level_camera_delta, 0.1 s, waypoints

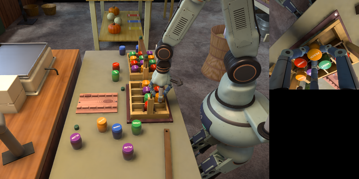R 129 652 766, 0 100 0, -91 0 -42, 34, tips 0 -24 146, 23 13 146, -21 13 146. Base. Camera 715, 1 63 78, 100 -1 0

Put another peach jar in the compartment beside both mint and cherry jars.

R500500500500500500486t500501500i499500500m501500500 B500501500
